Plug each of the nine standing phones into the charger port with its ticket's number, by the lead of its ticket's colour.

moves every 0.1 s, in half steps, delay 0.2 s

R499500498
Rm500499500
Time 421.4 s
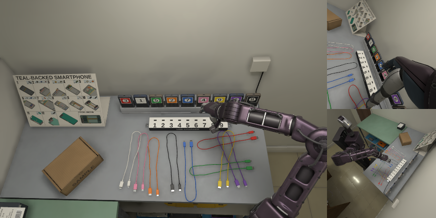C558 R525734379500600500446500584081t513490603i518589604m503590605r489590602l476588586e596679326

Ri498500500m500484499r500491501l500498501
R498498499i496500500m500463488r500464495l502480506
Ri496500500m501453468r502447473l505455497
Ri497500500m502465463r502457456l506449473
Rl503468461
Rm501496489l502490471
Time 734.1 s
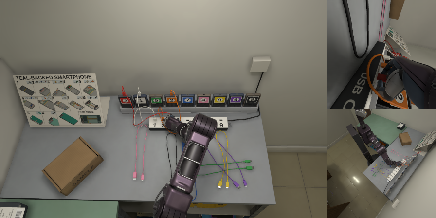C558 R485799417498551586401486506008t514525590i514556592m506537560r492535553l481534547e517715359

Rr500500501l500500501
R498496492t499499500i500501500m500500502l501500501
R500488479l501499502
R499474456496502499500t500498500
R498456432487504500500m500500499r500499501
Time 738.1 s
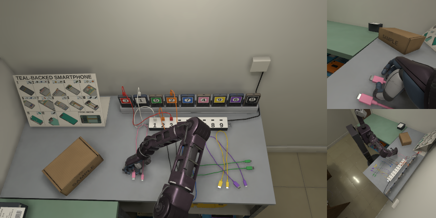C558 R437809348495584446400500509013t514521591i514558592m505537562r492533556l482533550e511730363

Rt499500500
R499506498500500500500
hold
Rt498500501
Ri499500501
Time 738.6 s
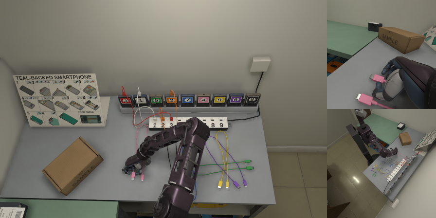C558 R437810348495584446400500509013t515522590i515557591m505537562r492533556l482533550e511730364

R499504498t499505501i500496501
R499500498
Ri500496501
R498500499i500495500
R498494499i500495500
R499484498t499497500i500499500
R499472498t500502498i501497498m500500499r500500499l500500499
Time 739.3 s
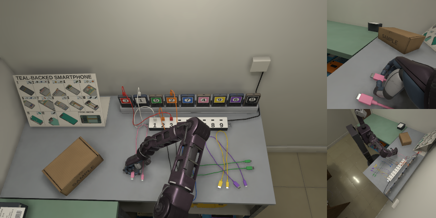C558 R437810348495584446400500510006t515526591i515553592m505536562r492533556l482533550e511730364

R499464496t501506496i501494496m500500497r500500497l500500498
R499468496t501505497i501496497l501500498
R499482498t500505498i501495498m500500497r500500497l501501498
Rm500500497l501501498
Rr500500498l500500498
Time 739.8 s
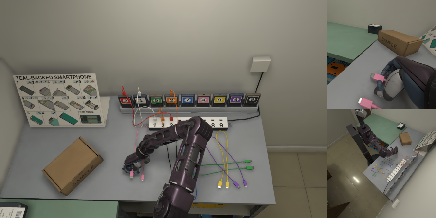C558 R437804348495584446400500510005t515526590i515551591m505536560r492533554l482533548e513726363

Rm500500497r500500498l500500498
R499496496
R502486493i501494498m500500498r500500498l500500498
R505472490m500500498r500500498l500501498e520488492
R512450484e529472485
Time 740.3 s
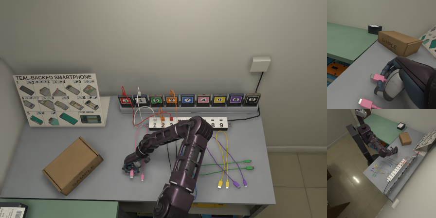C558 R437803348495584446400500510005t515526590i515551591m505537556r492533551l482533545e513726362

R518428478
R523414474m500501499r500501499l500501499
R525404471t501506498i501493496
R524402470t501507497i501492495
R524402470t501509497i501491495r500501499e546446452
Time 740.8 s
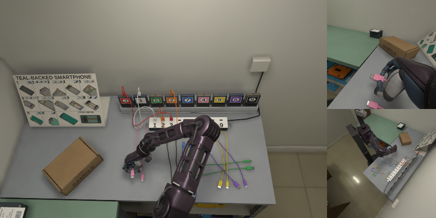C558 R440790344495584446400500510005t514526590i516550592m505537554r492534548l482534543e520717358

R523408472t501510496i502490494
R521418475t501512495i502489493
R517436480i502488493r499501500
R510456484
R504478493
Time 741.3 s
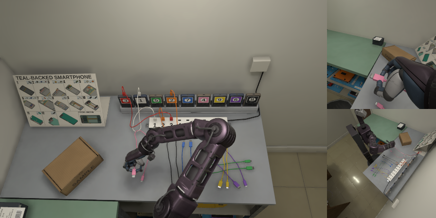C558 R446768338495584446400500510006t515526590i515550591m505538553r492535547l482535543e530703347

hold
hold
hold
hold
hold
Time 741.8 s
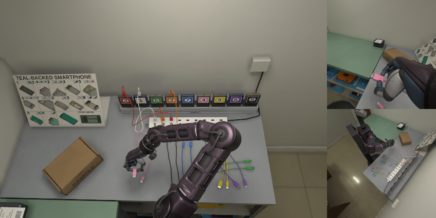C558 R448762336495584446400500510006t515526590i515550591m505538553r491536547l482535543e533700343

hold
hold
hold
B497499500
B488497500
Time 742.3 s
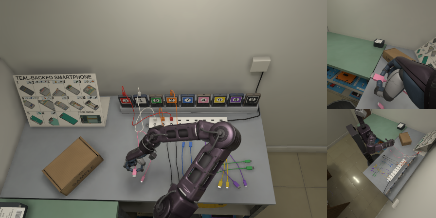C558 R448762336495584446400500510006t515526590i515550591m505538553r491536547l482535543e533701343

B476494501
B463490501
B453488500
Rt501508496i502492495r500501499 B445486500
R501498498t500505498i501495497m500500499 B441485501
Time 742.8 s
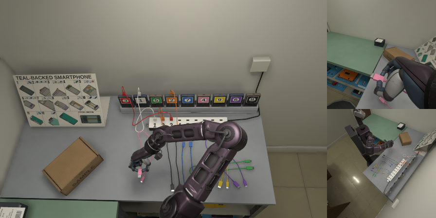C558 R456762336495584446400500509006t515526590i515550591m505538553r491536547l482535543e541701343

B439484501
B437483501
B439484500
B445486500
B452487500
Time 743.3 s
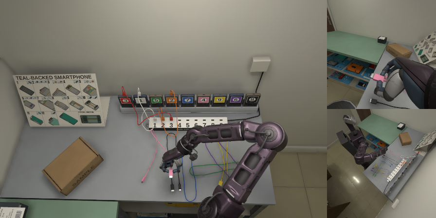C558 R488762334495584446400500509006t515526590i515550591m505538552r491536547l482535543e573701341

B462490501
B473493501
B484496500
hold
hold
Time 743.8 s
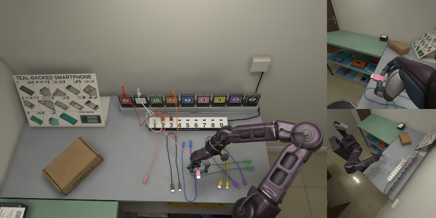C558 R513762333495584446400500509006t514526590i515550591m505538552r491536547l482535543e597701341

hold
hold
hold
hold
hold
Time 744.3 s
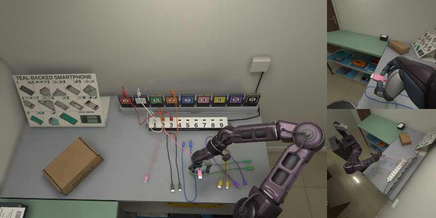C558 R513762333495584446400500509006t514526590i515550591m505538552r491536547l482535543e598701341

hold
hold
hold
R489490499497506503500
R477478499492512507500e496496501
R458458498485522511500e489484499
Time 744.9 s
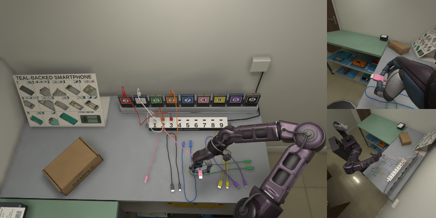C558 R514762333495584446400500509006t514526590i515550591m505538552r491536547l482535543e598701341

R443442499477530515500e485480498
R429428501470538520500t501505499i501493497e483480499
R419418502467542523500t501506498i501492496e482484503
R415414501466544525500t502508497i502491495e479486506
R412412500466546525500t502510496i502490494e479494513
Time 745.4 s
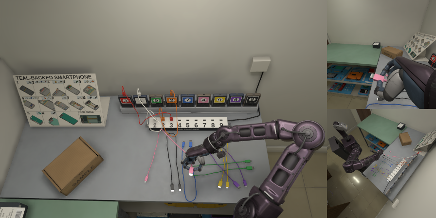C558 R503751333476574437404493529006t514526590i515550591m505538552r491536547l482535543e596697340

R414414499466546525500t501511495e479510521
R412412500465548528500t501512495i502488493e476532537
R412414500465548528500e465558557
R414414499466546525500e448584575
R429430499470538520500e434588572
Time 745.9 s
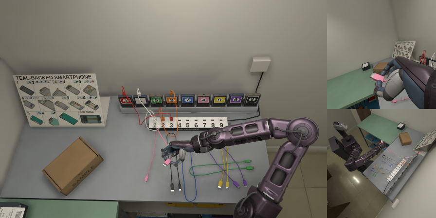C558 R481729334439547436424489564006t515526591i515550591m505538552r491536547l482535543e590696344

R441440497474532518500e426578560
R448446499478528517500e424542540
R458430507481526514500e439504521
R472400517485520513500e465468500
R492374528490514509500e491452486
